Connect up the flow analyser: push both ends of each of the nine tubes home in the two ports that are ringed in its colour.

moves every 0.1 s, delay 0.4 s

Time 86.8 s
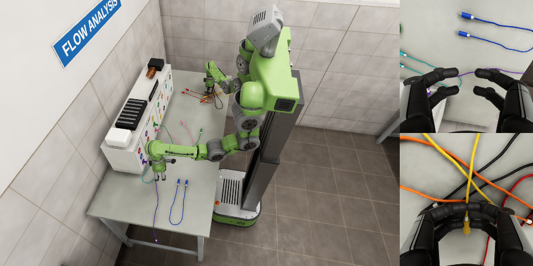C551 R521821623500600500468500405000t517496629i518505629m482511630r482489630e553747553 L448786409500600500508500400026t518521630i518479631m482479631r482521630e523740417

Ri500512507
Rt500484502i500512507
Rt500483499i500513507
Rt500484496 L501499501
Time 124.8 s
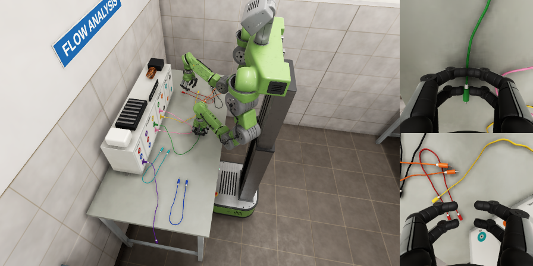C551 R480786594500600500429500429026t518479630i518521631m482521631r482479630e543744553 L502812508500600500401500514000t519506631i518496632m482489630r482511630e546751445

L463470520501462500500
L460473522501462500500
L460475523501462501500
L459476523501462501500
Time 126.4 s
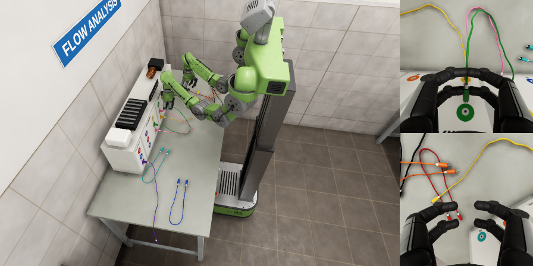C551 R480786594500600500429500429026t518479630i518521631m482521631r482479630e543744553 L449778533496600501484500401000t519506632i518496632m482489630r482511630e507731481

hold
L501500499
hold
hold
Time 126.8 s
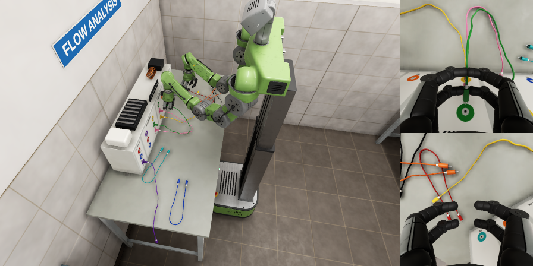C551 R480786594500600500429500429026t518479630i518521631m482521631r482479630e543744553 L449778533495600501484500401000t519506631i518496632m482489630r482511630e507731481

hold
hold
hold
hold
hold
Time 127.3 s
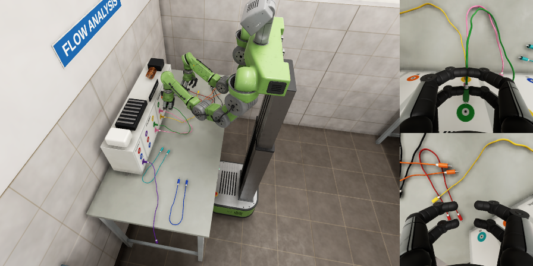C551 R480786594500600500429500429026t518479630i518521631m482521631r482479630e543744553 L449778533495600501484500401000t519506631i518496632m482489630r482511630e507731481

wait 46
L496498500500500499500
L490497501500500498500
L488497501
L490499500
L493499500
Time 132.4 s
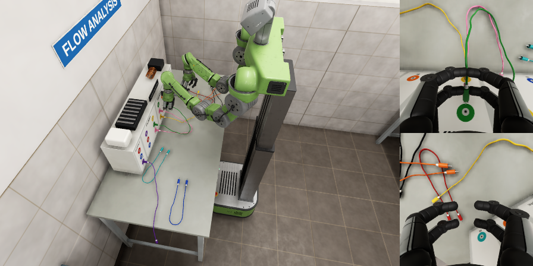C551 R480786594500600500429500429026t518479630i518521631m482521631r482479630e543744553 L448778533495600501484500401000t519505631i518495633m482489630r482511630e506731481

L495499499
L496498499
L496499499500500501500
L494498500500500502500
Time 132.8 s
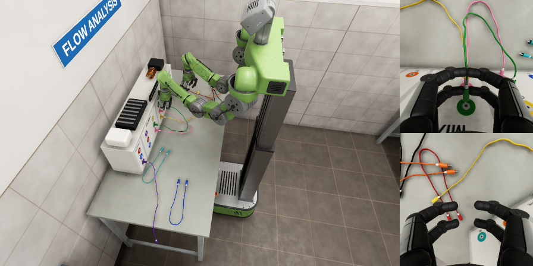C551 R480786594500600500429500429026t518479630i518521631m482521631r482479630e543744553 L444778534497600501484500401000t519505631i518495633m482489630r482511630e503728483

L491497501501500502500
L488497501501500502500
L487497501
L485496501
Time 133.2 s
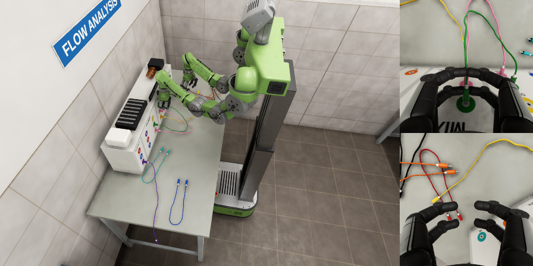C551 R481786594499600500429500429026t518479630i518521631m482521631r482479630e543744553 L442778534496600500484500401000t519505631i518495633m482489630r482511630e502727483

L484495501
hold
hold
hold
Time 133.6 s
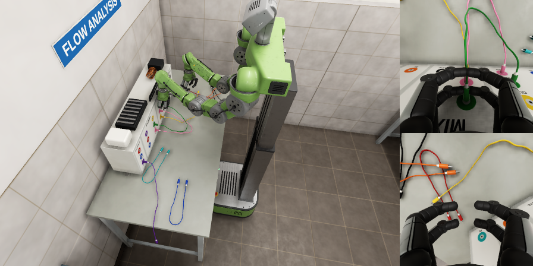C551 R481786594499600500429500429026t518479630i518521631m482521631r482479630e543744553 L440778535495600501484500401000t519505631i518495633m482490630r482511630e500725484

L493498500
L497498499
L501499498
L503499498
L504499498
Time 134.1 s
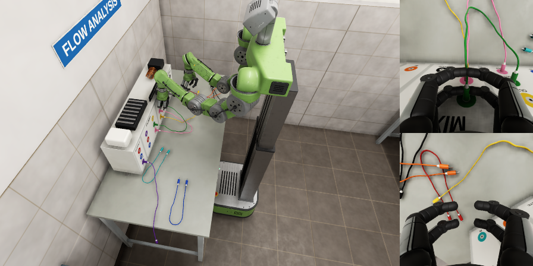C551 R481786594499600500429500429026t518479630i518521631m482521631r482479630e543744553 L440778535495600501484500401000t519505631i518495633m482490630r482511630e499725484

hold
Le499493501
hold
hold
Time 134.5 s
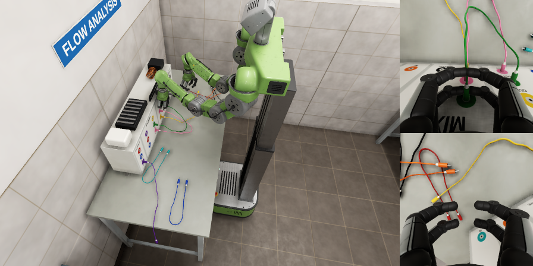C551 R480786594500600500429500429026t518479630i518521631m482521631r482479630e543744553 L440778535494600501484500401000t519505631i518495633m482490630r482511630e501727483

R505502503500506500500 L502499499500500500500t499473474i500538454m500537463r500462463
R508506509500513500500 Lt499481482i500530468m500530475r500470475
R514512518500523500500 L501499499t500499494i500507489m500509492r500490492
R519517526500532500500 L502498499t500514500i500487497m500492500r500507500
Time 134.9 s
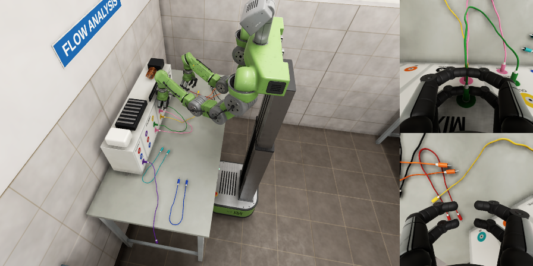C551 R480786594500600500429500429026t518479630i518521631m482521631r482479630e543744553 L440778535494600501484500401000t519505631i518495633m482490630r482511630e501726483

R522521533500539500500 L507494498t500515500i500483498m500489500r500510500
R523523536500542500500 L514489497t500515502i500481500m500488501r500511501
R523522535501541500500 L528485492t500506500i500491501m500493501r500507501
R522520532501537500500 L540485485500499499500t500501500m500498501r500502501
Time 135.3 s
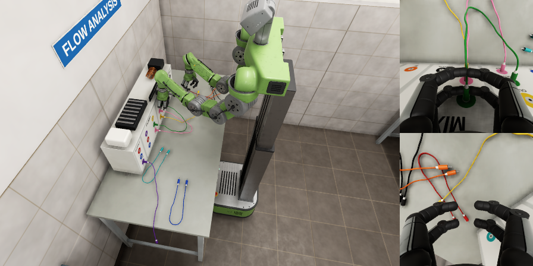C551 R484790600500600500414500448026t518479630i518521631m482521631r482479630e544747555 L440778535495600501484500401000t518508630i518494631m482489630r482512630e501725483

R518515525501524500500 L537489468499494496500t500498500i500501501r500499500
R513509516 L525494452499488494500m500501500
R507504507501502500500 L511498441499486495500
L501500437499485497500
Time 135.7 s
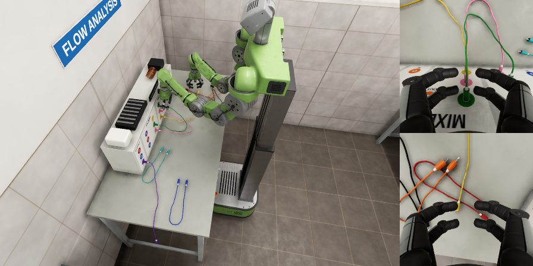C551 R493800615500600500400500504026t518479630i518521631m482521631r482479630e546750560 L448773533494600501484500401029t518523630i518478630m482478630r482522630e508730480

L497500436499485498500
L497500437499485499500
L497500437499485500500
L497500437499485500500
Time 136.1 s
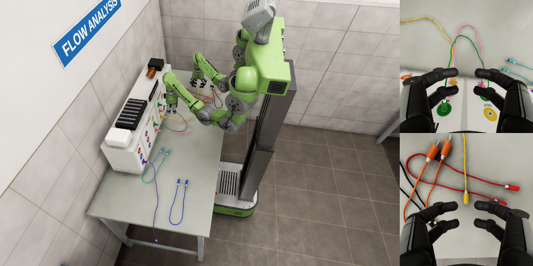C551 R497804621500600500402500519026t518479630i518521631m482521631r482479630e546751562 L456771511499600501502501400026t518521630i518479631m482478631r482521630e515734466

L494500436499485499500
R501499499 L491500436499485499500
L487501437499485500500
L486501438499485500500
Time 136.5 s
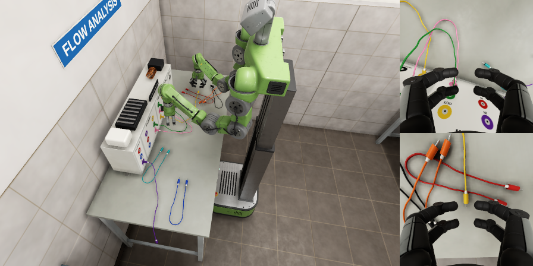C551 R497804621500600500402500519026t518479630i518521631m482521631r482479630e546751562 L455771489500600501521501402026t518521630i518479631m482478631r482521630e521736454

L488500437499485500500
L493500437499485500500
L499500437499485500500
L504500438499486500500
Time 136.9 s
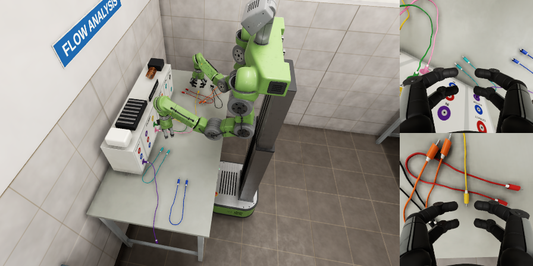C551 R497804621500600500402500519026t518479630i518521631m482521631r482479630e546751562 L451771463500600501541501409026t518521630i518479631m482478631r482521630e521736446

L507501441499487500500
L508501447499488500500
L505500461499491500500
L501500476499494500500
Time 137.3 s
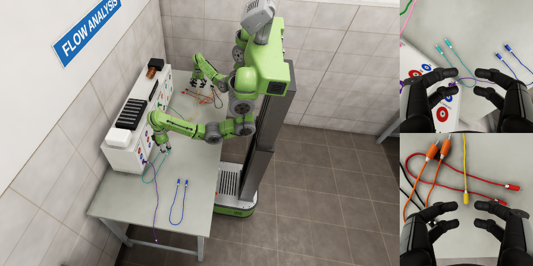C551 R497804621500600500402500519026t518479630i518521631m482521631r482479630e546751562 L448771438500600501559501420026t518521630i518479631m482478631r482521630e521736439

L500500489499497500500
hold
hold
L501499500
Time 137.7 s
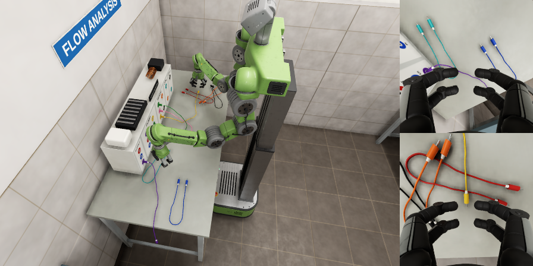C551 R497804621500600500402500519026t518479630i518521631m482521631r482479630e546751562 L451771418500600501571500429026t518521630i518479631m482479631r482521630e521736434

hold
hold
L500500500
L499500500
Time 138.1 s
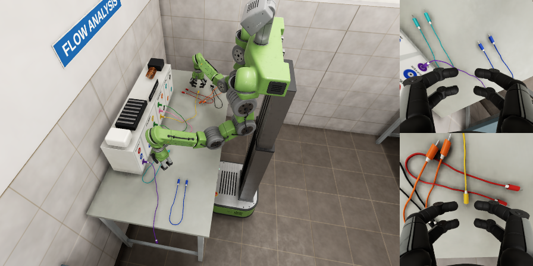C551 R497804621500600500402500519026t518479630i518521631m482521631r482479630e546751562 L450772417500600500572500431026t518521630i518479631m482478631r482521630e520736434

hold
hold
hold
R500504494 L502498499
R499513488
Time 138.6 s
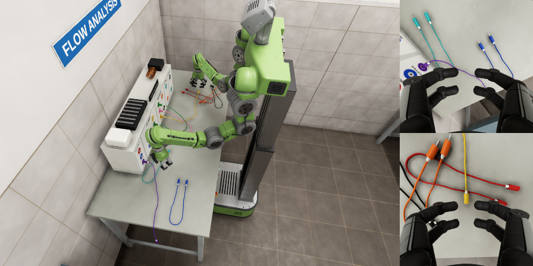C551 R497804621500600500402500519026t518479630i518521631m482521631r482479630e546751562 L450772417500600500572500431026t518521630i518479631m482478631r482521630e520736434

R497527483
R496535481
R498533486
R499524493
